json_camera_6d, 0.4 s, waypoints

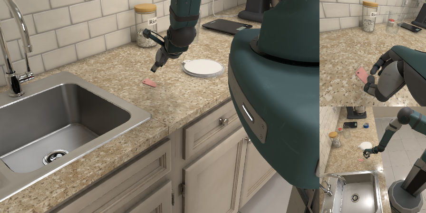R -19 -125 1106, -48 67 57, 29 -49 82, 0, tips 18 35 107, 19 55 108, 6 44 74. Camera 1442, -3 -86 -51
{"arm": {"position": [-0.019, -0.125, 1.106], "rotation": [-0.829, -0.558, -0.038, 0.291, -0.487, 0.824], "gripper": 0.000, "thumb": [0.018, 0.035, 0.107], "index": [0.019, 0.055, 0.108], "middle": [0.006, 0.044, 0.074]}}

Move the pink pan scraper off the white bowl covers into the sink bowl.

{"arm": {"position": [-0.007, -0.098, 1.129], "rotation": [-0.682, -0.726, -0.083, 0.421, -0.483, 0.768], "gripper": 0.030, "thumb": [0.016, 0.016, 0.107], "index": [0.016, 0.078, 0.107], "middle": [0.006, 0.044, 0.074]}}
